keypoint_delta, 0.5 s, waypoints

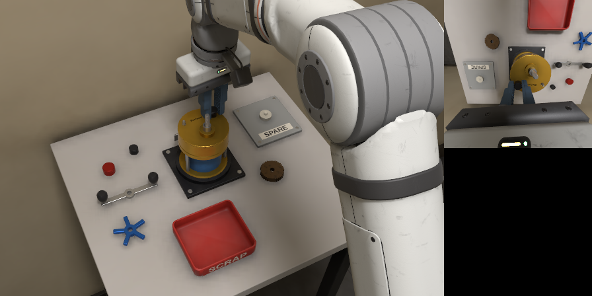R 3 645 621, 0 100 0, -85 0 -53, 16. Camera 763, 2 77 64, 100 -3 0

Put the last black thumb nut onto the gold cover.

R500500500509499504492499493
